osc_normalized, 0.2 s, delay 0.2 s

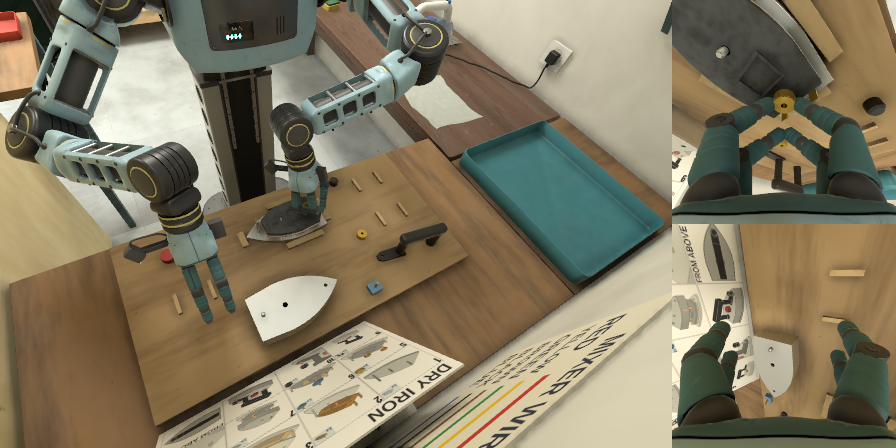R 534 -269 934, 43 -3 -90, -90 -2 -43, 112, tips 19 -64 131, 19 64 131, -19 64 131, -19 -64 131. L 416 5 870, 23 18 -96, -68 73 -3, 16, tips 19 16 131, 19 -16 131, -19 -5 127, -19 7 128. Base. Camera 803 -249 1507, -42 36 -83, 49 86 13

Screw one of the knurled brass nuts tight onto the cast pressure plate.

[0.000, 0.000, 0.000, 0.000, 0.000, 0.000, -0.99, 0.000, 0.000, 0.000, 0.000, 0.000, 0.000, 0.000, 0.000, 0.000, 0.000, 0.000, 0.000, 0.005, -0.008, -0.004, -0.001, -0.002, -0.154, 0.97, 0.000, 0.000, 0.000, 0.000, 0.000, 0.000, 0.000, 0.000, 0.000, 0.000, 0.000, 0.000, 0.000, 0.000, 0.000]
